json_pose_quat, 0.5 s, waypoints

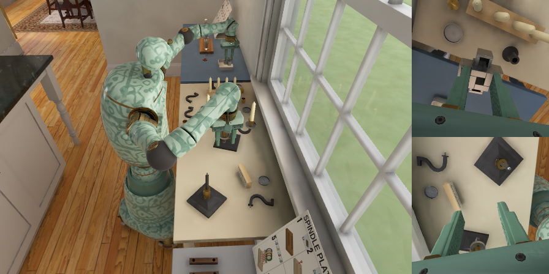R 415 -339 340, 0 0 -100, -99 -15 0, 46. L 531 569 231, -1 0 -100, -98 -18 1, 27. Base. Camera 311 -1058 1023, 3 74 -68, 100 -4 0
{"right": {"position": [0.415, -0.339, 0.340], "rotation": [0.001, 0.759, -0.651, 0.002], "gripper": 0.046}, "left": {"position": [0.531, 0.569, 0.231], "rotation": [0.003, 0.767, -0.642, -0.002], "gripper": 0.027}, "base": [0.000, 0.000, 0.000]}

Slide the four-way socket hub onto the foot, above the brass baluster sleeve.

{"right": {"position": [0.414, -0.342, 0.338], "rotation": [0.000, 0.759, -0.651, 0.002]}, "left": {"position": [0.530, 0.567, 0.233], "rotation": [0.001, 0.767, -0.642, -0.004], "gripper": 0.000}, "base": [-0.009, -0.070, 0.006]}
